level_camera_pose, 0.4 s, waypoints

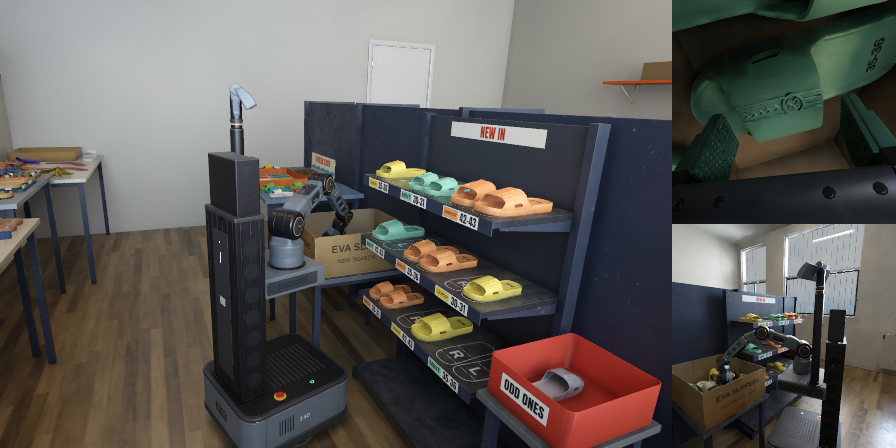R -13 743 2181, -38 93 4, -77 -29 -56, 92. Base. Camera 1375, 1 27 96, 100 -3 0
R497686795462593504423471444092 B500500500

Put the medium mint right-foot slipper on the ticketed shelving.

R495689795462592505423472444092
